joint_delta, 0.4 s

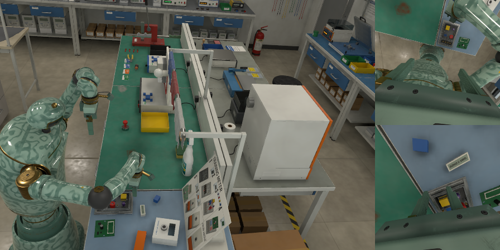R joints 112 27 -101 95 127 -98 109, 536 -101 874, -1 1 -100, -21 -98 -1, 43. L joints 163 -1 -91 67 -87 139 -156, 346 -48 1254, 0 0 -100, 0 -100 0, 110. Torso joints 206. Base. Camera 554 -1221 2107, 15 80 -58, 99 -12 9

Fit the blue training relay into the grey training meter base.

R482420497259519488489507 L500501500500500500500500 B500500500
